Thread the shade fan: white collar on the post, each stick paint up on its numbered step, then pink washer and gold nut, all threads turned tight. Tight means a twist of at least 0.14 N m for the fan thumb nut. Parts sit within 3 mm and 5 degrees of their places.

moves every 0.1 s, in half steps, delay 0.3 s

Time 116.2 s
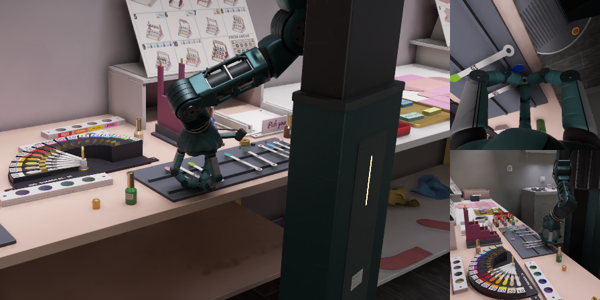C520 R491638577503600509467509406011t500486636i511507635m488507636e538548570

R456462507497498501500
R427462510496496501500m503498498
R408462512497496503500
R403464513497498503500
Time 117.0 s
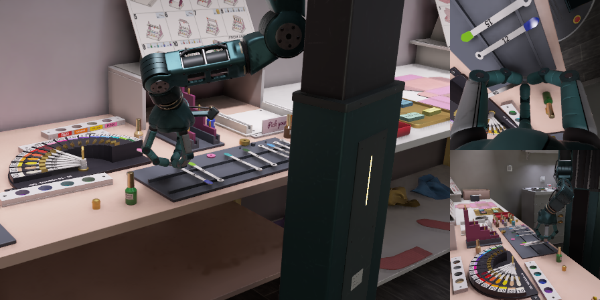C520 R473626580501600505469505405010t500486636i511507636m488507636e529550567

R410484511i498499499m503498497
R423490511496498501500m503497497
R449496507
R471500505t500503498
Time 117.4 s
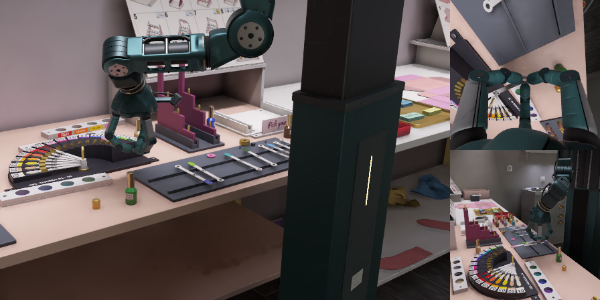C520 R449620583500600502471502404010t500486636i511507636m488507636e507549566

Rm504497497
R497500501m504497497
Ri498498499m504497497
hold
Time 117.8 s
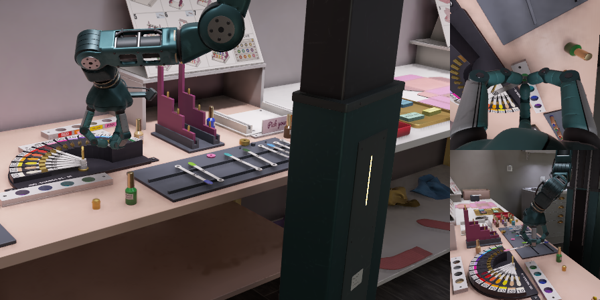C520 R440619584500600500472500404010t500486636i511507636m488507636e500547566

Rm504497497 B501500500
Ri498498498m504497497 B509500500
Ri498498498m504497497 B524500500
Ri498498498m504497497 B540500500
